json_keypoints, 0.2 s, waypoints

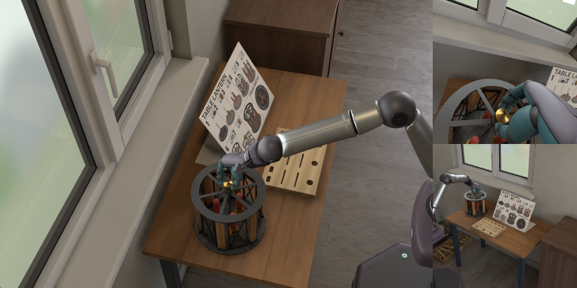R 732 103 239, 12 23 -97, 89 -45 0, 22, tips 14 26 124, 24 63 126, 6 64 125, -10 40 65, -21 40 58. Base. Camera 410 1055 1631, 22 -60 -77, -96 -28 -5
{"arm": {"points": [717.7, 74.9, 354.7, 712.6, 112.2, 238.8, 750.6, 93.3, 238.8], "thumb": [14.3, 25.7, 124.2], "index": [24.0, 62.5, 125.7], "middle": [6.0, 63.6, 125.0], "ring": [-9.8, 40.0, 64.7], "little": [-21.1, 39.6, 58.3]}, "base": [0.0, 0.0, 0.000]}

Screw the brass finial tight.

{"arm": {"points": [708.7, 81.8, 354.7, 722.1, 112.7, 238.8, 739.9, 94.1, 238.8], "thumb": [18.8, 57.1, 112.5], "index": [21.0, 45.5, 119.5], "middle": [5.4, 49.7, 118.6], "ring": [-9.8, 40.0, 60.4], "little": [-20.3, 40.6, 54.8]}, "base": [0.0, 0.0, 0.001]}
